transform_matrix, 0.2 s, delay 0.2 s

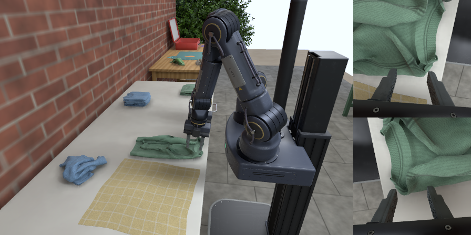R 314 -54 862, 12 -1 -99, 99 0 12, 48. L 316 66 862, 12 0 -99, -99 -1 -12, 48. Base. Camera 225 930 1457, 17 -87 -46, -98 -18 -3
right matrix: 0.004 0.993 0.118 0.314 1.000 -0.004 -0.006 -0.054 -0.006 0.118 -0.993 0.862; gripper: 0.048
left matrix: 0.008 -0.992 0.124 0.316 -1.000 -0.008 -0.003 0.066 0.004 -0.124 -0.992 0.862; gripper: 0.048
base: 0.000 0.000 0.000

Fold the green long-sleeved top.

right matrix: -0.003 0.993 0.119 0.313 1.000 0.003 -0.002 -0.053 -0.002 0.119 -0.993 0.860
left matrix: -0.001 -0.993 0.121 0.315 -1.000 0.001 -0.006 0.065 0.005 -0.121 -0.993 0.860
